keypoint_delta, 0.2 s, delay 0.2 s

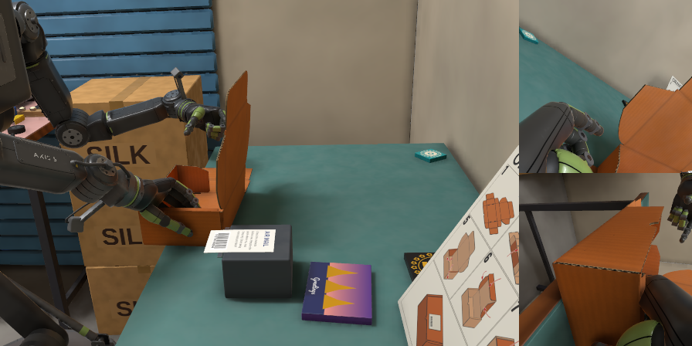R -163 479 911, 72 69 -4, 0 6 100, 3, tips 16 37 124, 21 57 126, 3 55 126, -12 53 122, -27 53 109. L -145 392 1261, 1 19 -98, -100 1 -1, 62, tips 15 6 125, 15 -99 126, 7 -44 74, -10 -40 66, -21 -39 60. Base. Camera 1297, -2 38 93, 100 5 0

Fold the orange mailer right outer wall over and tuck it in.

R497522514502492479506494470t503528487i499485493m501492495r500495498l500501500 L498499500505500501496501501t499500500i500500500l500500500 B500500500
